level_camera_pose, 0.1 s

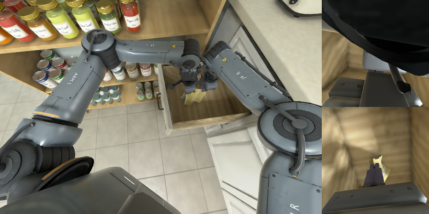R 259 560 331, 13 99 5, 13 3 -99, 3. L 164 559 315, 23 97 6, 11 4 -99, 2. Base. Head 31 69. Camera 1184, 0 93 36, 100 0 0
R565640333513599505513503401003 L541640329523597506511504401002 B500500500 E500500

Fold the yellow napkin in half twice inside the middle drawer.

R565640333513599505513503401000 L541640329523597506511504401000
